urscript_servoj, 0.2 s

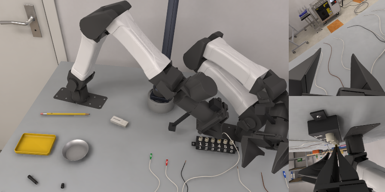R joints 78 25 106 -3 73 -13, 132 216 46, -12 80 -59, -99 -16 -1, 4. L joints -58 -70 169 39 36 101, 263 317 118, 89 -10 -44, -35 -77 -53, 75. Camera 729 170 703, -71 -23 -66, -31 95 0
servoj([1.3567, 0.4407, 1.8481, -0.0557, 1.2784, -0.2351]) # right
rq_move(241) # right
servoj([-1.0158, -1.2211, 2.9502, 0.6869, 0.6250, 1.7650]) # left
rq_move(0) # left

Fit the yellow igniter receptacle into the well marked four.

servoj([1.3570, 0.4424, 1.8536, -0.0647, 1.2795, -0.2351]) # right
rq_move(255) # right
